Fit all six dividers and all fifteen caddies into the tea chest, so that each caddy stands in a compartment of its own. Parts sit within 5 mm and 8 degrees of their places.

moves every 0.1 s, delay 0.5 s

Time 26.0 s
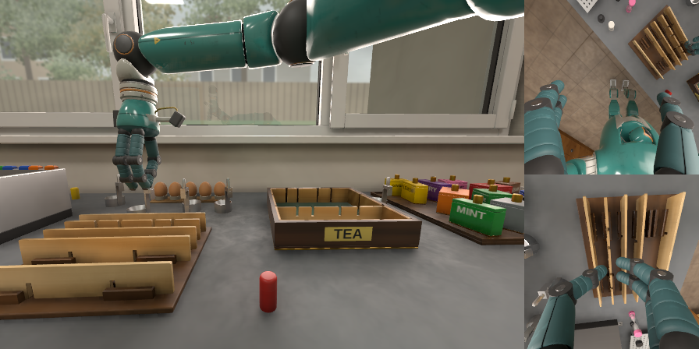C509 R442521343501600491503491400012t500485645i512514646m488514647e517457339 L406448269500600500570501571126t500575645i512426647m488426647e400424203 E454509

hold
hold
hold
R496509500
R493519500
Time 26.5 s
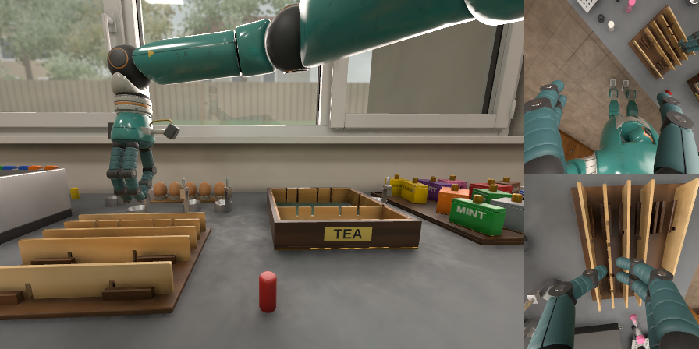C509 R440526342501600491503491400012t500485645i512514646m488514647e514460338 L406448269500600500570501571126t500575645i512426647m488426647e400424203 E454509

R492524500
R493522500
R496519500
R499515500t500503501i500496501m500495500
R500509500t500504501i500496501
Rt500504500i500495500m500494500
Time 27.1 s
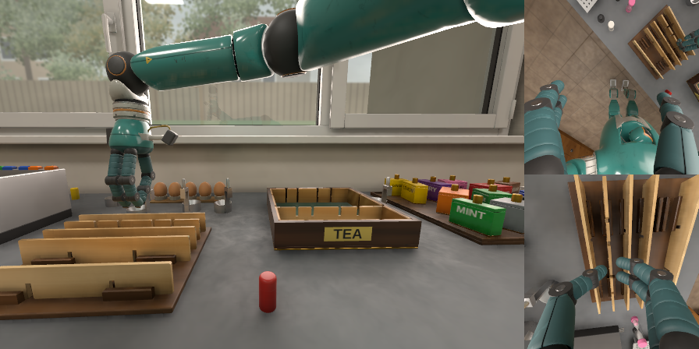C509 R439530342501600491503491400012t500485645i512514646m488514647e512462338 L406448269500600500570501571126t500575645i512426647m488426647e400424203 E454509

R499501500t500506500i500493500m500494500
Rt500506500i500494500m500494500
R500500500t500505498i500496498m500495498
Rt500517490i500487492m500485492
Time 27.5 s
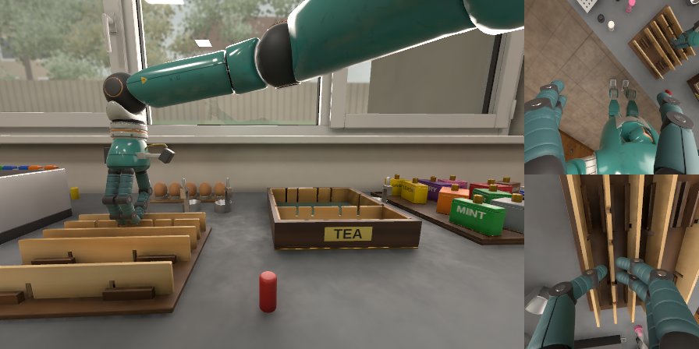C509 R437538342501600491503491400011t500485645i512514647m488513647e510467337 L406448269500600500570501571126t500575645i512426647m488426647e400424202 E454509

Rt500528481i500478487m500477486
Rt500530479i500476486m500475485
R500498500t500530480m500474485
R500488500t500529481
